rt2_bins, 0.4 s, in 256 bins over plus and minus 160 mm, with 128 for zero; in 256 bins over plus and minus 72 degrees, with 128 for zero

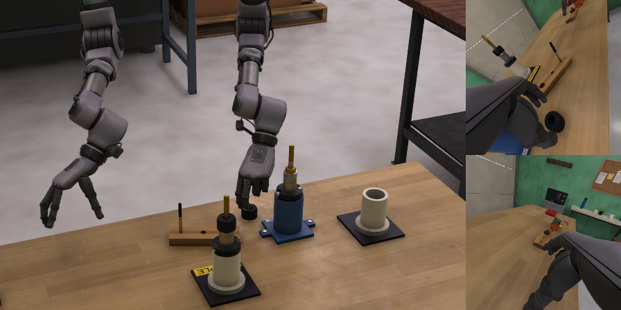R 562 -152 124, 36 9 -93, 49 -86 10, 96, tips 15 -12 123, 26 105 124, 5 106 125, -16 106 122, -40 102 103. L 337 236 57, 0 0 -100, -95 32 0, 59, tips 14 -10 124, 24 -83 125, 5 -84 125, -11 -40 66, -27 -38 59. Camera 2002 294 1112, -87 -5 -49, -6 100 0

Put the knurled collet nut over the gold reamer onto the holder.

0 128 128 128 128 128 128 0 128 128 128 128 128 128 128 128 128 128 128 128 128 128 128 128 128 108 128 128 128 140 129 118 127 128 133 128 128 133 127 128 128 126 128 128 127
